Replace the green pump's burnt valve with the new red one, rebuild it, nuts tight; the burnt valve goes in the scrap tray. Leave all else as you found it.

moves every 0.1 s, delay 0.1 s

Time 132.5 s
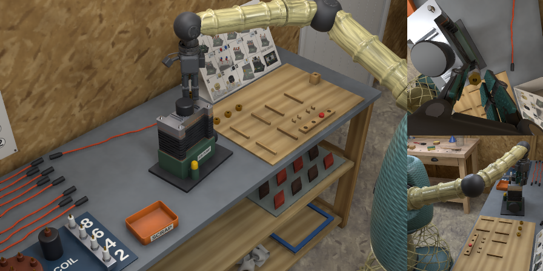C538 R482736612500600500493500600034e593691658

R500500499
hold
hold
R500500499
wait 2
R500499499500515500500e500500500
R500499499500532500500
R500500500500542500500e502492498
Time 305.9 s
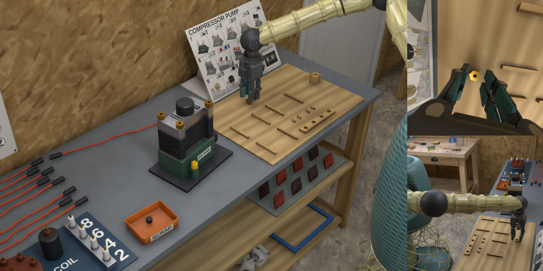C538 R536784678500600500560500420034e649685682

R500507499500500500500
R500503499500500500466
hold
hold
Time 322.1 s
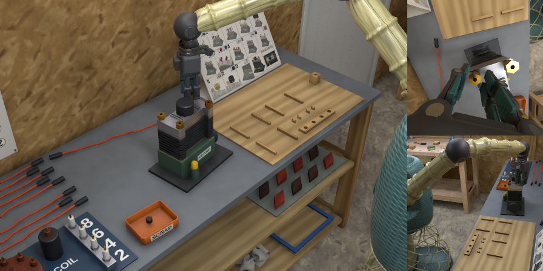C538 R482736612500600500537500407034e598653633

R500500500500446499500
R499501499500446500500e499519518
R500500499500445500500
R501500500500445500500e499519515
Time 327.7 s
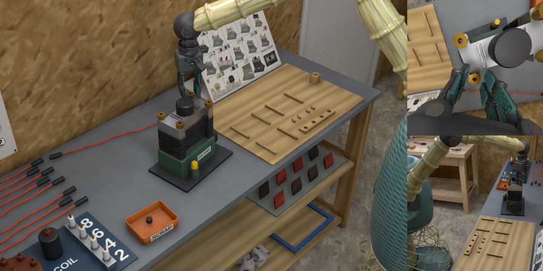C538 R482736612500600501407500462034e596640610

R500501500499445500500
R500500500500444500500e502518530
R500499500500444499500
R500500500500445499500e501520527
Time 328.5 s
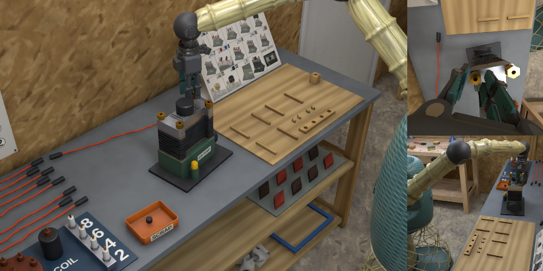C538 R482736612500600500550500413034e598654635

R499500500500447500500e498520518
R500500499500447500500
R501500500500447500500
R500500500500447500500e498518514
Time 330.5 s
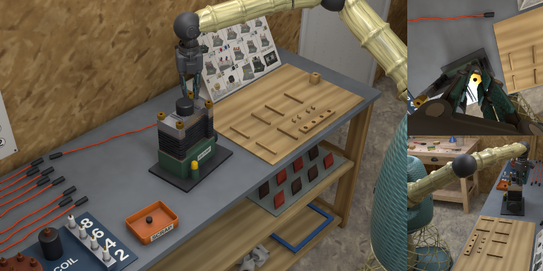C538 R482736612500600500600500506022e597668647

R499500499501553500500e502483486
R499500499501554500500
R499500499500555500500
R499500499501555500500e501481481
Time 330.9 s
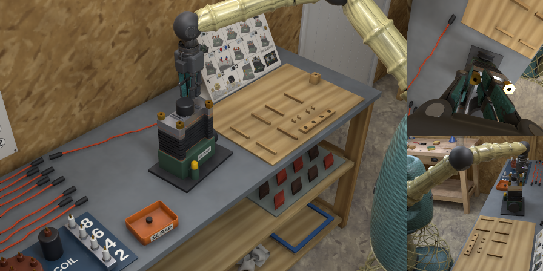C538 R482736612500600500573500431022e598660641

R499500499501555500500
R499500499501556500500e500481478
R499499499501556500500
R499499499501556500500
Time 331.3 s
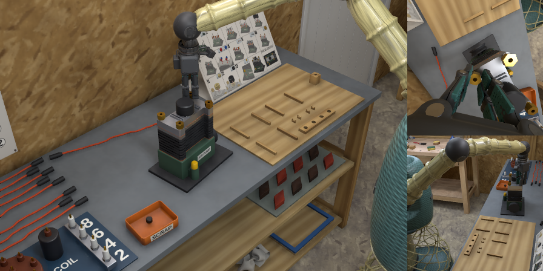C538 R482737612500600499497499400022e598652632

R499499499501556500500e498482472
R499499499501556500500
R499499499501556500500e497483469
R499499499501555500500
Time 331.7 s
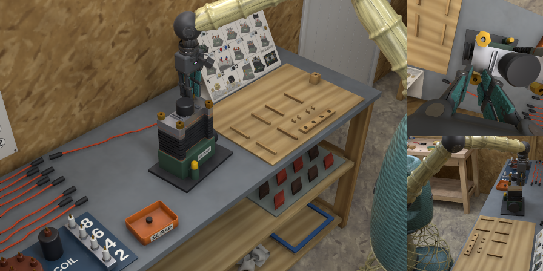C538 R482737612500600499422499437022e597644620

R499499499501555500500
R499499499501556500500e494488463
R499499499501556500500
R499499499501556500500e492491462
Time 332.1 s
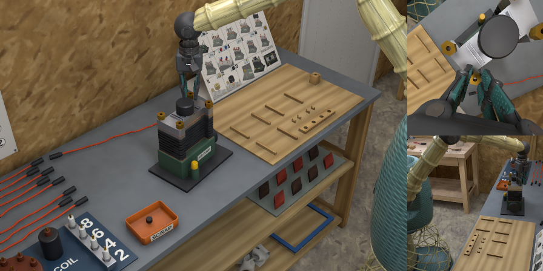C538 R482737612500600499401500517022e595638606

R499499499501556499500
R499498499501553499500
R499498499501548500500e492498466
R499498499501540500500
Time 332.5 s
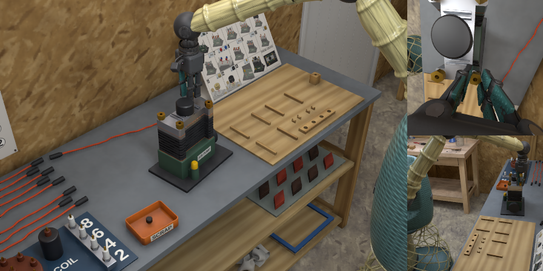C538 R482737612500600499445501584022e592635589

R499498499501531500500
R499498499501520500512
R499498499501509500500
hold
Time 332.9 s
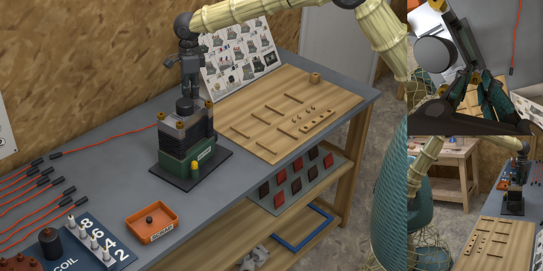C538 R482737612500600500483500599027e589635580

hold
hold
hold
R500500499500485500500
R500500499500470500500e506499523
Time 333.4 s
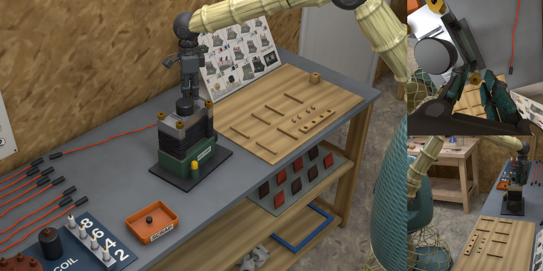C538 R482737612500600500481500598034e589635579

R500500501500458500500
R500500501499450500500
R500500500499446500500e509504538
R500500500500446500500
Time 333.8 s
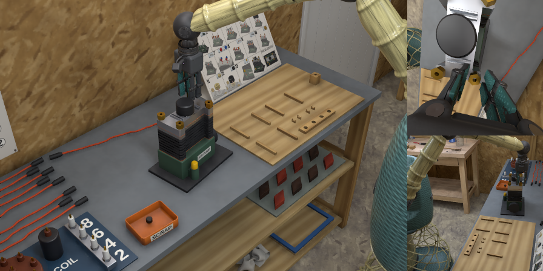C538 R482737612500600500423500564034e592635591

R501500500500446500500e507507537
R501500499500446500500
R500500500500446500500e505512536
R500500500500446499500
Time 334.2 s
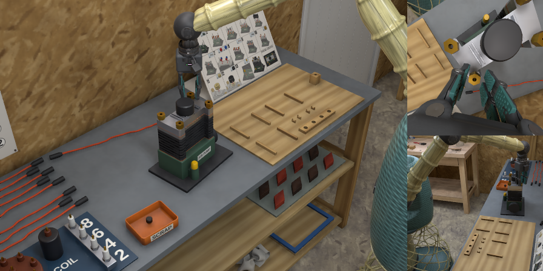C538 R482736612500600501401500487034e595638607

R500501500499446499500
R500500500499446500500e503516532
R500500500500446500500
R500500500500446500500e502518528
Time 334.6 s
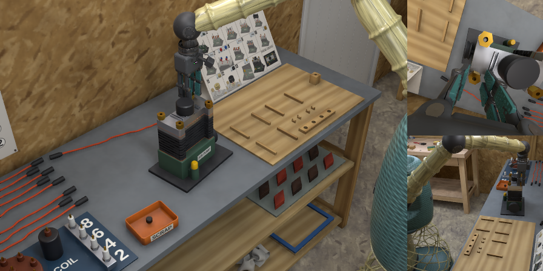C538 R482736612500600500443500418034e597645621

R500500499500446500500
R500501500500446499500e501520525
R500500500500446499500
R500501500499446500500
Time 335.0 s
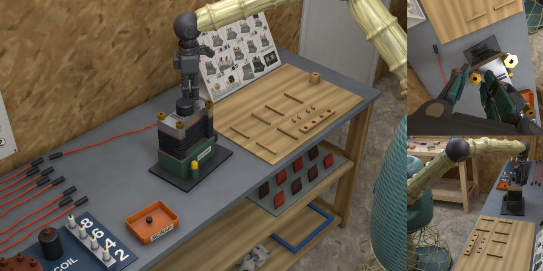C538 R482736612500600501522500402034e598652632

R500500499499446500500e500519520
R501500499500446500500
R500501500500446500500e498519517
R500500499500446499500
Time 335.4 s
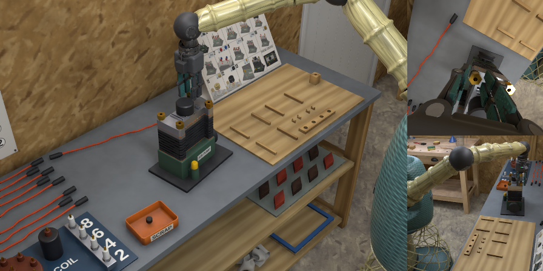C538 R482736612500600500587500450034e598660641

R500500500500446499500e498519514
R500500500500447500500
R500500500499451500500
R500500499500457500500e498514509
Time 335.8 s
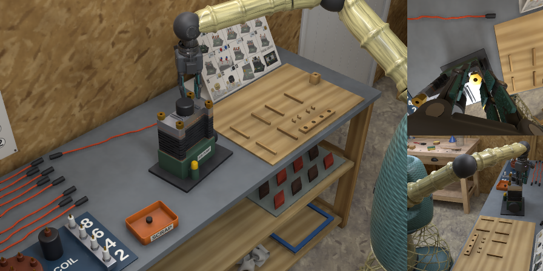C538 R482736612500600500596500529034e597668647

R500500499500468500500
R501501499500479500500
R500499500500488500500
R500499499500494500466
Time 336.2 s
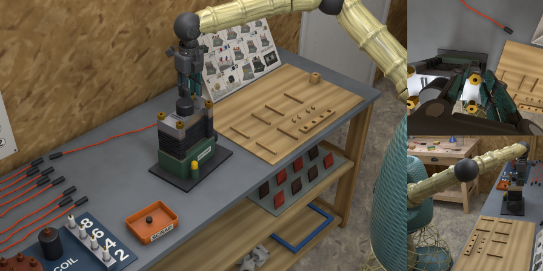C538 R482736612500600500575500567034e597673650

hold
hold
R500500499500500500500
R500500499500502500500
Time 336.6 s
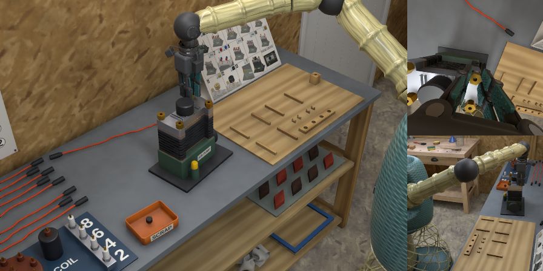C538 R482736612500600500572500569022e597673650

R499500499500515500500
R499500499500530500500e500494495
R499500499500542500500
R499500500500550500500e502485490
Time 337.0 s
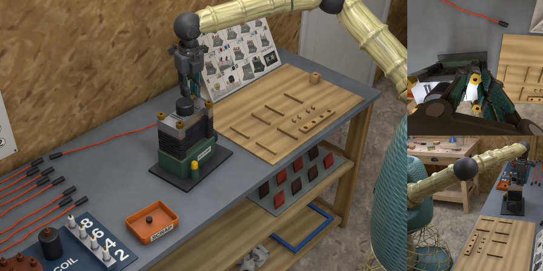C538 R482736612500600500590500544022e597671649

R499500500501553500500
R499500499501554500500e502483487
R499500499501554500500
R499499499501554500500e501482485
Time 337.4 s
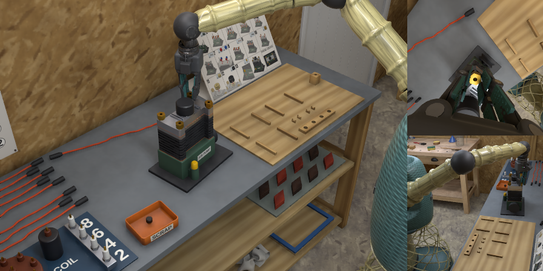C538 R482736612500600500594500466022e597664644

R499499499501554501500
R499499499501554501500
R499499499501555500500e500482480
R499499499501555500500
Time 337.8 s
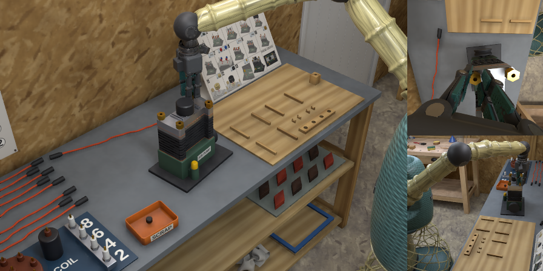C538 R482737612500600500538500408022e598656637

R499499499501556500500
R499499499501556500500e499481474
R499499499501556500500
R499499499501556501500e498482471
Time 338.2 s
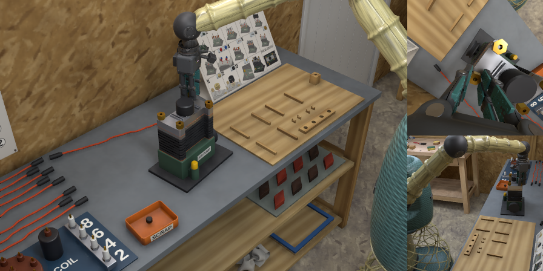C538 R482737612500600499456500410022e597648627

R499499499501556500500
R499499499501556500500
R499499499501557500500e496485465
R499498499501557500500
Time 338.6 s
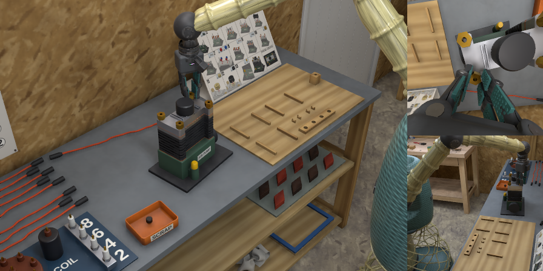C538 R482737612500600499403500475022e596641614

R499498499501553500500
R499498499501548500500e494492468
R499498499501541500500
R499498499500531501500
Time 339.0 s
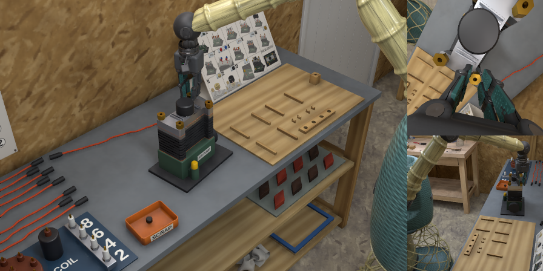C538 R482737612500600500412500547024e594637600

R499498499500520501500
hold
hold
R499498499500500500511
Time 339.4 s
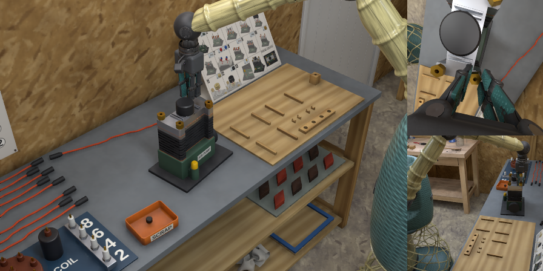C538 R482737612500600500426500568023e593635593

hold
hold
hold
hold
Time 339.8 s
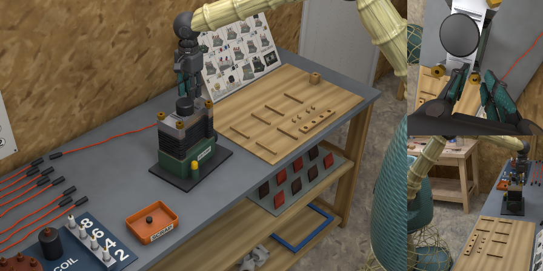C538 R482736612500600500426500568034e593635593

R500493500
R500481499
R502472499500499500500e509493500
R505470499500497500540e511491501
